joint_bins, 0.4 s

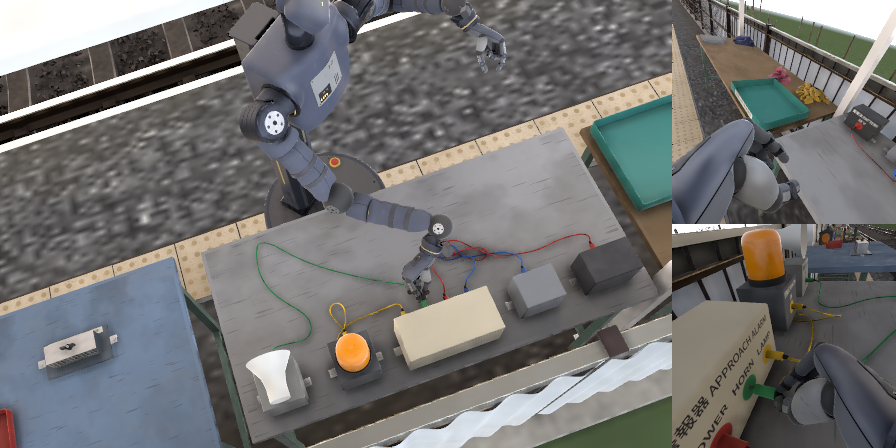R joints 36 0 -17 60 -44 -102 149, 625 -323 50, 51 -42 -75, -63 -78 1, 0, tips 11 39 124, 16 55 127, 6 44 69, -10 40 61, -21 39 56. L joints -14 45 30 131 55 -65 66, 472 351 264, 44 -61 -66, -81 -58 0, 13, tips 15 -27 124, 15 -67 125, 7 -44 74, -10 -40 66, -21 -39 60. Torso joints 779. Base. Camera 867 -869 1930, -29 30 -91, 84 54 -9

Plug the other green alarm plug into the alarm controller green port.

137 131 133 106 133 142 131 0 128 128 129 128 128 128 128 128 125 128 128 126 128 129 126 140 132 111 131 115 123 141 34 128 128 128 128 128 128 128 128 128 128 128 128 128 128 128 128 128 128 128
